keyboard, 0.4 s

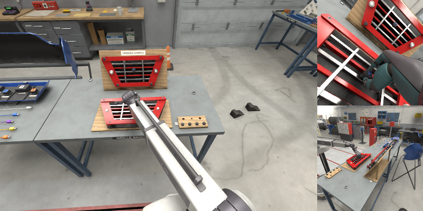R -186 749 683, -1 100 -1, -5 1 100, 7, tips 15 27 122, 15 67 123, 7 32 70, -8 29 64, -17 31 57. Base. Head -3 47. Camera 803, 0 73 68, 100 0 0

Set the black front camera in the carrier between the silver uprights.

> f5 thumb -1 -16 5 index -2 17 4 ring -1 0 1
